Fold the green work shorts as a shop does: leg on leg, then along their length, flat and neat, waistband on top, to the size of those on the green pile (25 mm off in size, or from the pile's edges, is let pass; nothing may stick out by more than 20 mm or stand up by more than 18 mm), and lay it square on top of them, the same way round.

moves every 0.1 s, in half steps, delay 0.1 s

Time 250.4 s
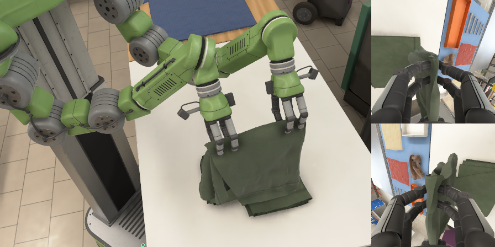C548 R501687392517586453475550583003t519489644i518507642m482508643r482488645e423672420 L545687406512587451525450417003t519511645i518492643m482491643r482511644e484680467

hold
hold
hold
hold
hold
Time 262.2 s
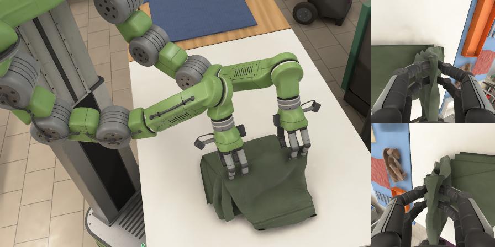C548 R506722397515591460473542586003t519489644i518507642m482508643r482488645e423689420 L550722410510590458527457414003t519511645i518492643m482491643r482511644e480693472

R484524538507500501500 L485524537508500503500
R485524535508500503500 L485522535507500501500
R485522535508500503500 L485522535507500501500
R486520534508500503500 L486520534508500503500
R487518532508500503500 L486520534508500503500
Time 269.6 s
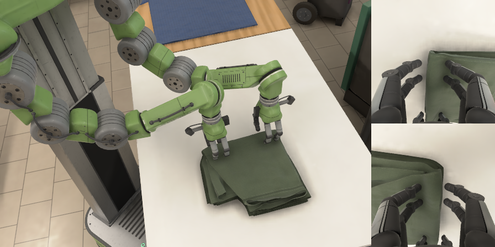C548 R494747438504600496472505596046t519469647i518531647m482530647r482469647e417699427 L538747451499600494529494404046t519531647i518469647m482469647r482531647e469701483

R498464492 L498466492
R499474480498500501500 L501474477
R501484468496500500500t500499500m500501500 L506484461497502499500r500501500
R503488453495502498500 L509488443496502497500
R504488444495502498500i500501500r500499500 L511486435494502497500i500499500
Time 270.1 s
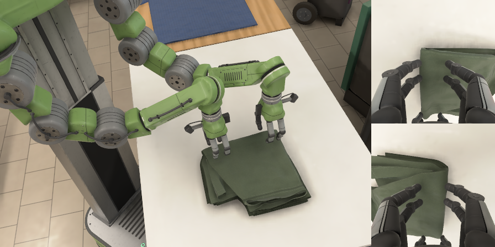C548 R495742432505600494472507596046t519469647i518531647m482531647r482469647e417697425 L540742444499600492528493404046t519531647i518469647m482469647r482531647e472698480

R503486437494502497500 L513484426494500497500
R503484433492500497500t500499500m500501500 L513482421494500497500t500501500m500499500
R504482430492502497500 L513482417493502495500
R506482429492502497500r500499500 L515482416491502496500i500499500r500501500
R504482430492502497500 L516482417491502496500
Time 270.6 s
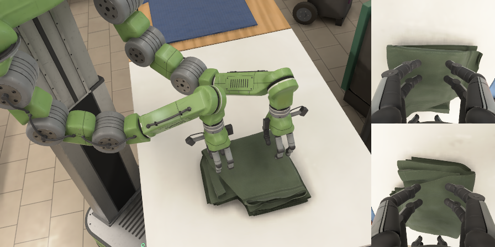C548 R497738415507599488474514595048t519468647i518532647m482532647r482468647e418695420 L544738423502599487527487404048t519532647i518468647m482468647r482532647e478693470

R505484432492502497500t500499500i500501500m500501500r500499500 L515482420491500496500t500501500m500499500
R505484436492502497500 L512484424493500495500
R503484442494500497500 L511484431494502497500
R503486449495500498500 L509486439494502497500
R501490459495502498500 L508488451494500497500
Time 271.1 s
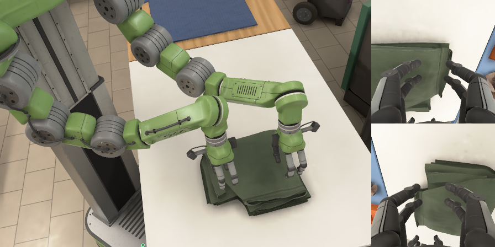C548 R499734399509598482475519595050t519467647i518532647m482532647r482468647e419694415 L548734404504598482525481405049t519533647i518468647m482467647r482532647e483686461

R499494476 L504492473
hold
hold
L496498502
R498498501
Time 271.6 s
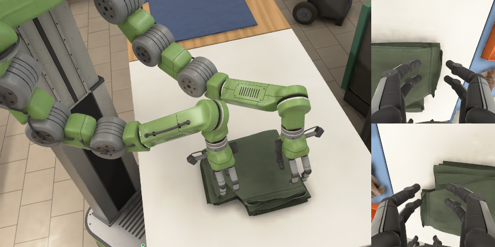C548 R499734396509598481475521595050t519467647i518533647m482533647r482468647e419694415 L549734401505598480525479406049t519533647i518468647m482467647r482532647e484684459

hold
R512504494501498497500t500502499i500496499m500496499r500503499 L500504496498500496500t500497499i500504499m500504499r500497499
R538514482500498496500t500506499i500491498m500490498r500509498 L504516487496498493500t500490498i500514497m500514497r500486497
R559522474498498492500t500501500i500498500m500498500r500502500 L508526480494498489500t500495500i500505500m500505500r500495500
R567526472499498489500t500508499i500490498m500489498r500511498 L511530478492498489500t500500501r500500501
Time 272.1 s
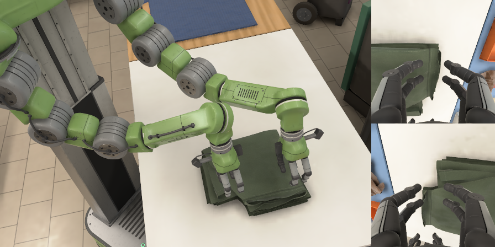C548 R506736393511597480475522594040t519471646i518527646m482526646r482473646e424693413 L550737398509597478525476406034t519526646i518476645m482476645r482524645e483686459

R567526472499498489500t500501501i500501501m500502501r500499501 L509532479492498489500t500493499i500510498m500510498r500490498
R567524472499498489500t500503500i500495500m500495499r500505500 L508530480492498489500t500498500i500501500m500501500r500499500
R551524478t500498501i500504501m500505501r500496501 L504528482494498489500t500494499i500507499m500507499r500493499
R524528490 L502526490t500486495i500520493m500520493r500481493
R504530495500500496500 L498526496t500498500i500503500m500503500r500497500
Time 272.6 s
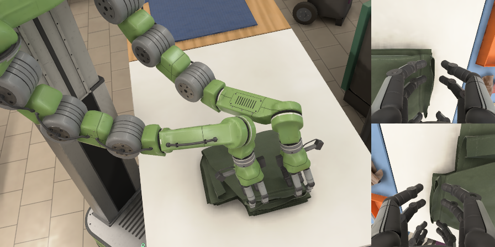C548 R520744387517597480475524594038t519473647i518526646m482526646r482474646e433689410 L553745393517595473524469408018t519519645i518484644m482484644r482516644e481689459

R497530499 L497524499t500504502i500493502m500493502r500507502
R498522496 L498520496
R499512489 L499510489m500492502
R502504483 L502502486r500503501
R501502481 L501500484
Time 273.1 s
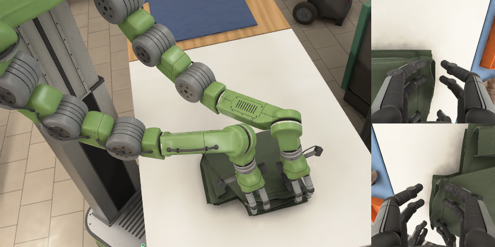C548 R521749385518596480476524594040t519472647i518528646m482528647r482473646e433690409 L553749391518595473524469408028t519523647i518478646m482478646r482523646e482688457

R501500481 L501500484
R501500481 L501500484
R501500481 L501500484
R500500482 L502502486
R500498487 L501500488
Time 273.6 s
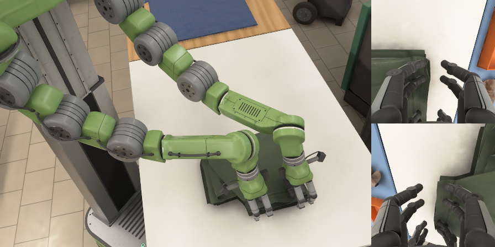C548 R522749380518596480476524594041t519472647i518529646m482528647r482473646e434689407 L554750387518595473524469408029t519523647i518478646m482477646r482523647e484683454

hold
R499500498
R497498499i500498500
hold
hold
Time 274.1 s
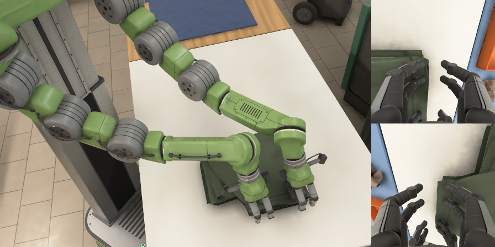C548 R522749379518596480476524594041t519472647i518529647m482528647r482473646e434689407 L555750386518595473524469408029t519523647i518478646m482477646r482523647e485682453

hold
Ri500497500
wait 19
Ri500497499
hold
hold
Ri500498499
hold
Ri500499500
hold
hold
Ri500499500
hold
R497498499
R499498494505500502500i500499500 L497496499499500498500
R500498487510500502500 L498494496
R502496483513500502500 L497494495501498497500
R501500481511500503500 L497496495
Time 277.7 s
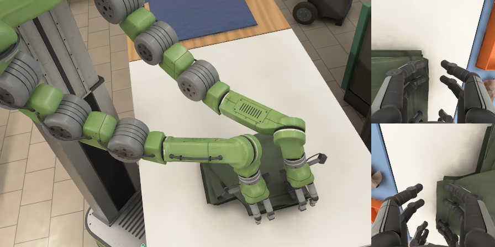C548 R523749378517597484476520595040t519472647i518528647m482528647r482473646e436686404 L555750386518594473524469408029t519523647i518478646m482477646r482523647e484682453

R503506480512500505500 L497500495501500497500
R500514482513500507500 L498504496
R499514489 L497508499
R496512497 L496510500
R496512502 L496510502
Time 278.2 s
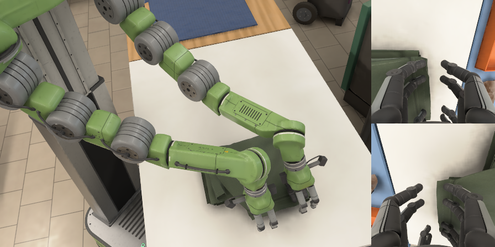C548 R524752374513599493475510596040t519472647i518528647m482528647r482473646e441680400 L555751384520594473524469408029t519523647i518478646m482477646r482523647e485681452

R496512502 L495510503
R496512500 L496510502
R496512500 L496512502
R496508500
Li500499501m500498501
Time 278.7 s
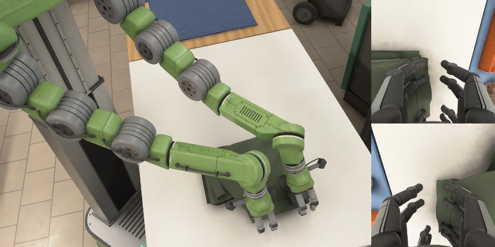C548 R524755374513599493475510596040t519472647i518528646m482527646r482473646e442680399 L555754384520594473524469408029t519523647i518478646m482479646r482523647e485680451

hold
hold
R496496500 L495496503m500497501
R496490500499500503500 L495492503499500503500i500498500
R496484500 L497488504m500497501
R496482502499500503500 L499486503
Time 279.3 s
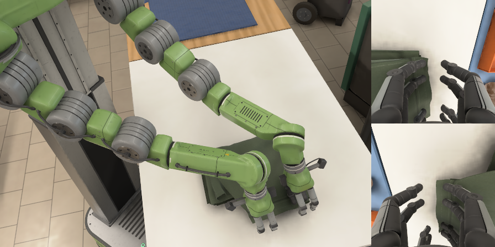C548 R524754374512599493475510596040t519472647i518528646m482527646r482473646e442679399 L555753384519595473525469408029t519523647i518477647m482478647r482523647e486680451

R497488506498500501500 L496490505i500499500
R496492509 L494492505498502501500i500501500
R492496511498500501500 L495496507i500501500
R493496513 L495498507501500502500m500499500
R493498513498500501500i500501500 L495496507
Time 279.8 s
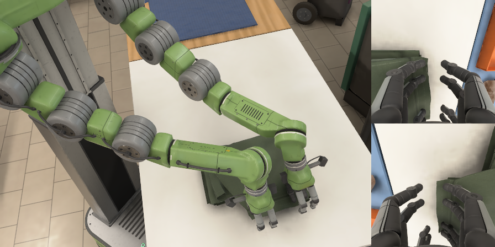C548 R523752376511599492475511596039t519472647i518527646m482528646r482473646e442680401 L555752385518595472524469408029t519523647i518477647m482476647r482523647e485681452

R495498512497500499500i500501500 L495496507500500500500
R494496510497500499500 L496498509
R492498511 L497496506
R494498510498500501500 L495498507
R495498512 L495498507499500503500
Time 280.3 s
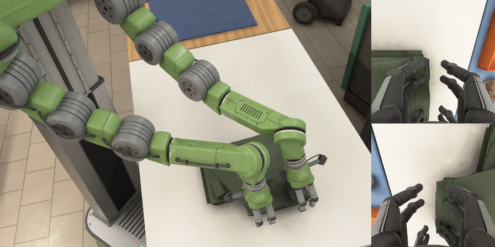C548 R523752378511599490475513596039t519472647i518527646m482528646r482473646e440682403 L555751386517595473524469408029t519523647i518477647m482476647r482523647e485683453

R495498512498500501500 L497498508m500500499
R495498512 L497496508
R495498507498500501500
L495498503
Lm500499501
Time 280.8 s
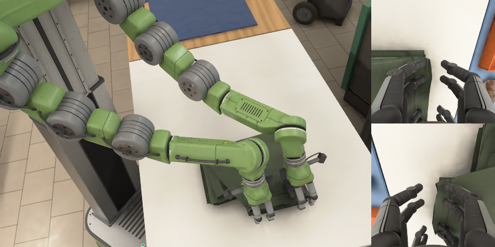C548 R522752380510599489475514596039t519472647i518527646m482528646r482473646e440682404 L555751388516595472525469408029t519523647i518477647m482477646r482523647e485683454

Ri500502501
hold
hold
hold
Ri500501500
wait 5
R496486500 L496488502
R496476500 L496478502
R497470499i500501500 L496470502
